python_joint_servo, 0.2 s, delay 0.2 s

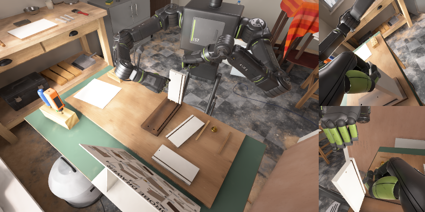R joints 73 35 -69 76 131 -88 -25, 420 -89 1038, -68 17 -71, 18 98 6, 0, tips 35 65 102, 21 42 63, 5 40 64, -10 37 59, -22 37 55. L joints 69 30 -53 118 98 -77 -17, 342 -8 1086, -2 -14 -99, 15 98 -14, 0, tips 35 -65 102, 20 -42 64, 5 -40 64, -10 -38 59, -22 -38 55. Torso joints 448. Base. Camera 1025 149 1594, -61 -27 -74, -42 91 1
right.servo_j([1.272, 0.618, -1.210, 1.334, 2.292, -1.539, -0.443])
right.gripper.move(0.000)
right.move_thumb(0.035, 0.065, 0.102)
right.move_index(0.021, 0.042, 0.063)
right.move_middle(0.005, 0.040, 0.064)
right.move_ring(-0.010, 0.037, 0.059)
right.move_little(-0.022, 0.037, 0.055)
left.servo_j([1.207, 0.528, -0.927, 2.051, 1.707, -1.352, -0.289])
left.gripper.move(0.000)
left.move_thumb(0.035, -0.065, 0.102)
left.move_index(0.020, -0.042, 0.064)
left.move_middle(0.005, -0.040, 0.064)
left.move_ring(-0.010, -0.038, 0.059)
left.move_little(-0.022, -0.038, 0.055)
torso.move(0.448)
base.move(0.000, 0.000, 0.000)

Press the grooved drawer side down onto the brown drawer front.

right.servo_j([1.297, 0.791, -1.149, 1.666, 2.170, -1.378, -0.416])
right.move_thumb(0.035, 0.066, 0.101)
right.move_index(0.021, 0.042, 0.064)
left.servo_j([1.194, 0.527, -0.936, 2.057, 1.691, -1.342, -0.290])
left.move_index(0.021, -0.042, 0.064)
left.move_middle(0.005, -0.040, 0.065)
left.move_little(-0.021, -0.037, 0.055)
